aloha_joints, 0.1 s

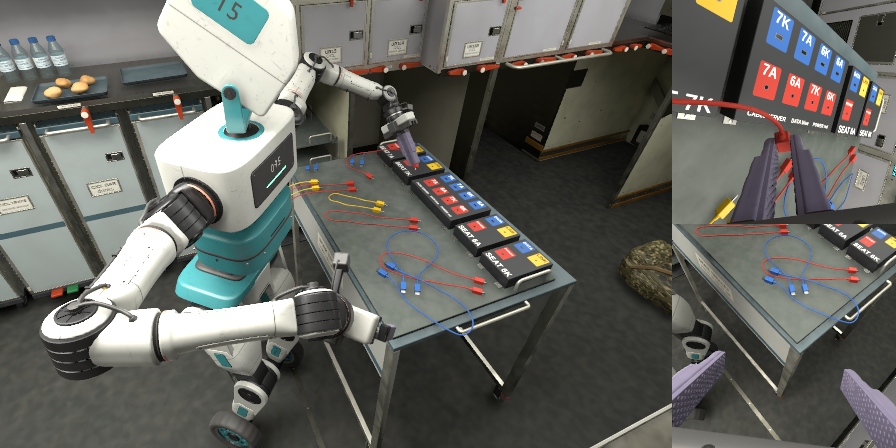R joints 127 72 -123 107 -46 67 120, 429 -228 1068, 6 62 -78, 99 -10 0, 128. L joints 54 105 -82 77 -24 56 14, 381 599 944, 57 -40 -71, 71 -19 68, 15. Torso joints 385. Base. Camera 556 -713 1728, -26 72 -64, 94 35 1
[0.936, 1.827, -1.429, 1.345, -0.422, 0.976, 0.236, 0.12, 2.217, 1.250, -2.147, 1.863, -0.803, 1.168, 2.102, 1.00, 0.385, 0.000, 0.000, 0.000]

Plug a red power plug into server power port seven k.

[0.945, 1.812, -1.377, 1.459, -0.561, 0.822, 0.094, 0.00, 2.217, 1.250, -2.147, 1.862, -0.803, 1.168, 2.102, 1.00, 0.385, 0.000, 0.000, 0.000]
